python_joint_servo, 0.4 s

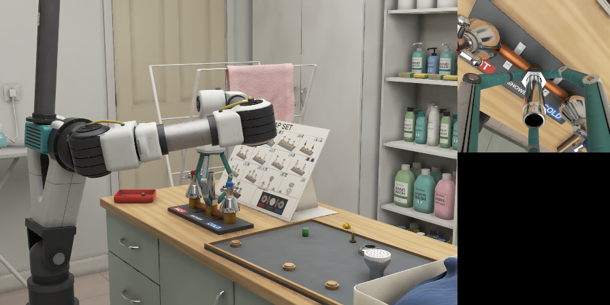R joints 107 36 -94 103 -81 91 -29, 485 -65 939, -1 0 -100, 10 -99 0, 29, tips 0 -20 199, 18 11 199, -18 10 199. Torso joints 273. Base. Camera -575 -1607 1430, 58 79 -18, 81 -59 -1
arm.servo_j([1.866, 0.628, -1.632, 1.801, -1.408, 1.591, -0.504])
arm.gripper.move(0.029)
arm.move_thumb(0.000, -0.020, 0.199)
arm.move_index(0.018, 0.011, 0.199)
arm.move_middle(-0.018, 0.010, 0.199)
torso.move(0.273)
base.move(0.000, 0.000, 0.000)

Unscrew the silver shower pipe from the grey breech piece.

arm.servo_j([1.829, 0.629, -1.583, 1.800, -1.431, 1.621, -1.584])
arm.gripper.move(0.014)
arm.move_thumb(0.000, 0.003, 0.191)
arm.move_index(-0.010, -0.008, 0.186)
arm.move_middle(0.012, -0.007, 0.186)
